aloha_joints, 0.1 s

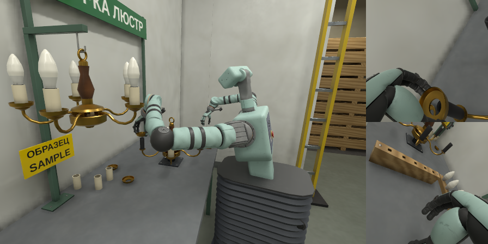R joints 75 110 -72 97 161 -70 -50, 462 -439 121, 0 0 -100, 50 87 0, 46, tips 13 10 105, 20 68 105, 5 68 106. L joints 81 69 -41 104 100 -103 77, 595 234 197, -1 2 -100, -100 9 1, 51, tips 13 -8 104, 20 -71 105, 5 -71 105. Torso joints 154. Base. Camera -30 991 498, 43 -87 -24, -89 -45 2
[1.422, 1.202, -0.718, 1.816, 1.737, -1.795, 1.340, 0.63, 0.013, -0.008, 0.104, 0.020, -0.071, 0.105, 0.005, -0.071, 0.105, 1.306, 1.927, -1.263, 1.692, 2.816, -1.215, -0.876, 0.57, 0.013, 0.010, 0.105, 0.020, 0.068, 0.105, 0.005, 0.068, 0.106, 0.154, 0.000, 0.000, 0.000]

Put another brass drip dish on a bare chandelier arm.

[1.427, 1.193, -0.728, 1.813, 1.734, -1.804, 1.346, 0.44, 0.013, -0.018, 0.103, 0.020, -0.066, 0.105, 0.006, -0.066, 0.104, 1.306, 1.926, -1.263, 1.692, 2.817, -1.215, -0.876, 0.57, 0.012, 0.009, 0.105, 0.020, 0.068, 0.105, 0.005, 0.069, 0.106, 0.154, 0.000, 0.000, 0.000]
